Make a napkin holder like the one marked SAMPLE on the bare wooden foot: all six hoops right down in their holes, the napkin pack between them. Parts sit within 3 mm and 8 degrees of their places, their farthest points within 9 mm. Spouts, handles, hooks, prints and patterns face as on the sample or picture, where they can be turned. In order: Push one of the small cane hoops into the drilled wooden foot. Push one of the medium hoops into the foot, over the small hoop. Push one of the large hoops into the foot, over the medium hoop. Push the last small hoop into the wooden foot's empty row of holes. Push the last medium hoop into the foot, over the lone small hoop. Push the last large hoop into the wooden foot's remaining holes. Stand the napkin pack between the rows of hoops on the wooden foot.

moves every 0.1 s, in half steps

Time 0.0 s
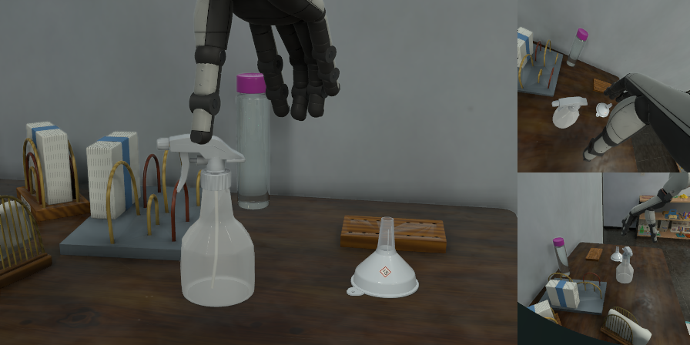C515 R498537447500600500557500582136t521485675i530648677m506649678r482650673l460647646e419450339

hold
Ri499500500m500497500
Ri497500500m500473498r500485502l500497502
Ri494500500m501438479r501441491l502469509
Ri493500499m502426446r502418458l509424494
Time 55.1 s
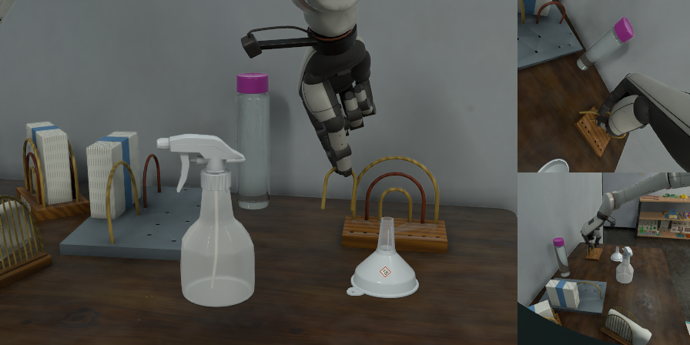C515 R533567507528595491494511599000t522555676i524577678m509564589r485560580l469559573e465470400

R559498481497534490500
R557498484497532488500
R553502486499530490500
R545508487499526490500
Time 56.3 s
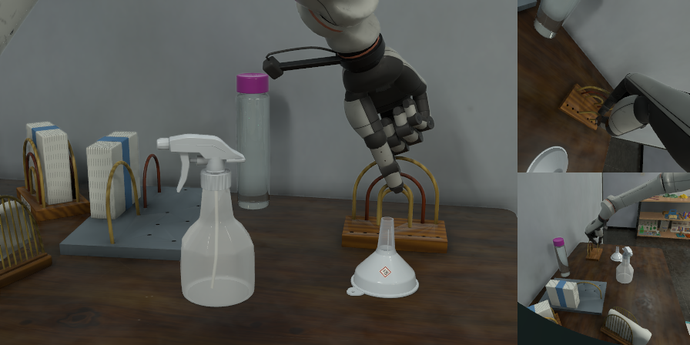C515 R551572502532593480529511595000t522555676i524577678m509564589r485560580l469559573e467474403

R500506496
R498508496504498498500
R498506496506498498500
hold
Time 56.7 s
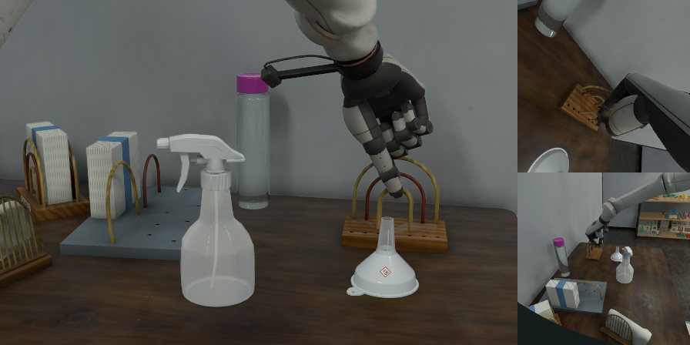C515 R551573502534593482528508596000t522555676i524577678m509564589r485560580l469559573e467473402

hold
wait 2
R500500498
R500500500t502510497r500502499
hold
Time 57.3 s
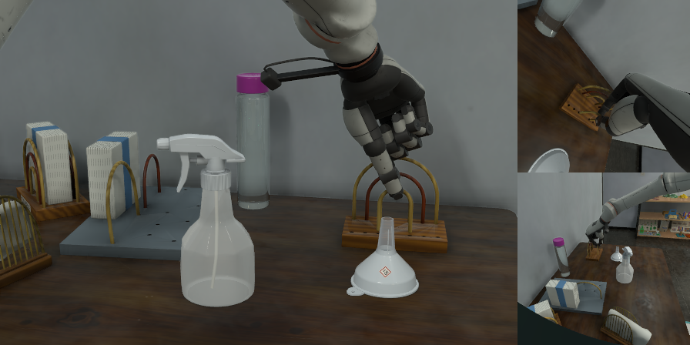C515 R551574502534593483528508596000t522555676i524577678m509564589r486560580l469559573e467473402

hold
hold
R500500496
hold
R500504498
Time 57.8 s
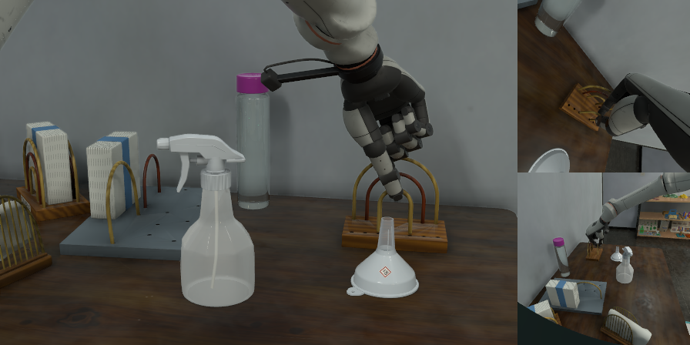C515 R551574502534593483528508596000t522555676i524577678m509564589r486561579l469559572e467473402

R500506498
R500508498
R500508498
hold
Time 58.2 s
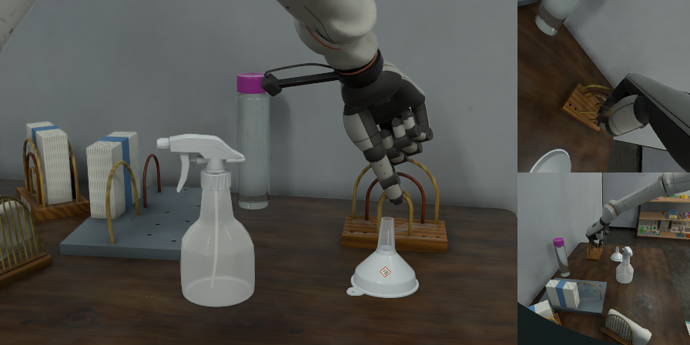C515 R551576502534593483528508596000t522555676i524577678m509564589r486561579l469559572e467474403

hold
hold
R500504498
R500510498
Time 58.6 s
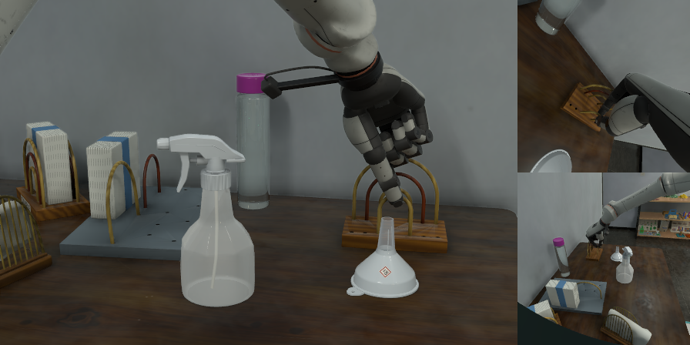C515 R551577502534593483528508596000t522555676i524577678m509564589r486561579l469559572e468474403

R500512498
R500512498
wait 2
Rt502507498i501493497
R500502498t500502499i500497499
R500500498t500499500i500501500
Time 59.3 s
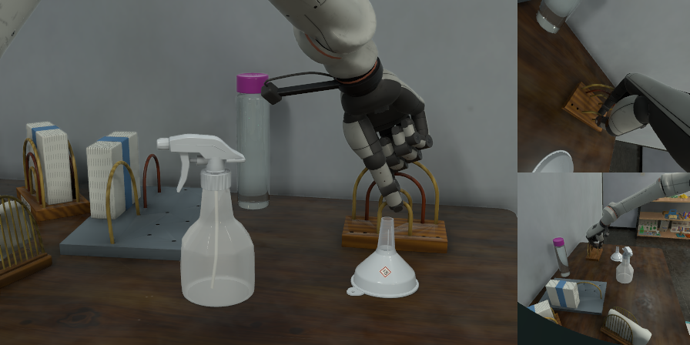C515 R551578502534593483528508596000t521554676i524577678m509564589r486561579l469559572e468474403

R498496498t500499500i500501500
R496490498t500499500i500502500
R494480500t501498500i500502500
R486470503502502502500t501497500i500503500
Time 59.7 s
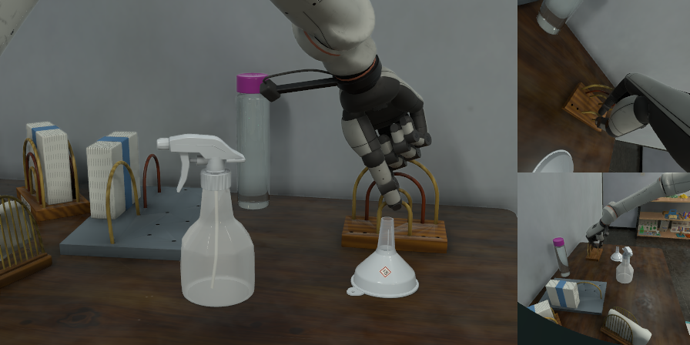C515 R550577502534593483528508596000t521552676i524579678m509564589r486561579l469559572e467474403

R474464506506506504500t500498500i499504500m500499502r500499502l500499502
R458472505511514507500i499504500m500500503r500500505l500500504
R444482506513522513500t500499500m500499509r500499506l500499505
R436488507513526515500m500499506r500499504l502496506
